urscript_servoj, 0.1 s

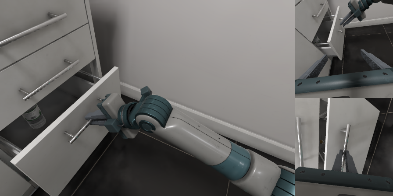R joints 47 0 -47 76 31 -54 94, 779 173 201, 57 58 -58, -41 -41 -82, 12. L joints -3 52 13 134 -115 73 -6, 523 357 278, 64 -38 -67, -57 -82 -8, 128. Torso joints 217. Camera 395 130 672, 65 -25 -72, -31 -95 4
servoj([0.8254, -0.0061, -0.8261, 1.3190, 0.5462, -0.9344, 1.6419]) # right
rq_move(232) # right
servoj([-0.0459, 0.9069, 0.2350, 2.3390, -2.0046, 1.2822, -0.0986]) # left
rq_move(0) # left
set_torso([0.217])

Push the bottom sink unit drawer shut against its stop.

servoj([0.8928, -0.0949, -0.8226, 1.1231, 0.5562, -0.8574, 1.5988]) # right
rq_move(255) # right
servoj([-0.0463, 0.9067, 0.2358, 2.3387, -2.0033, 1.2814, -0.0997]) # left
